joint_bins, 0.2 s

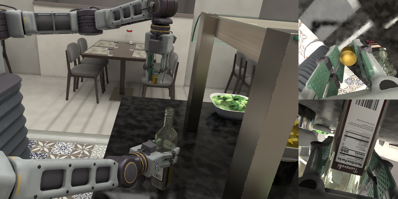R joints 76 39 -107 84 -123 -13 -158, 714 -24 999, 56 79 -26, -81 58 0, 61. L joints 92 25 -77 72 -93 104 113, 668 116 1209, 0 0 -100, 92 -40 0, 29. Torso joints 449. Camera 633 -665 1451, 2 92 -39, 100 1 8

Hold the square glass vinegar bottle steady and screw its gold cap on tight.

128 128 128 128 128 128 128 117 132 100 126 100 125 126 158 45 128
